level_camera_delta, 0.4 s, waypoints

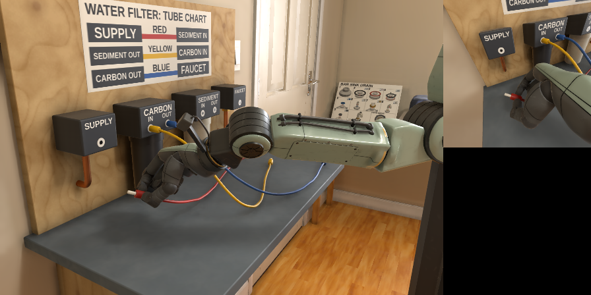R -156 299 644, -65 73 -22, -35 -3 94, 1, tips 21 41 128, 25 68 130, 8 54 75, -13 52 67. Base. Camera 1251, 0 29 96, 100 0 0

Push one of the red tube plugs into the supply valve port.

R502472501486531502499t504520489i503482490m500500499r500500500 B500500500
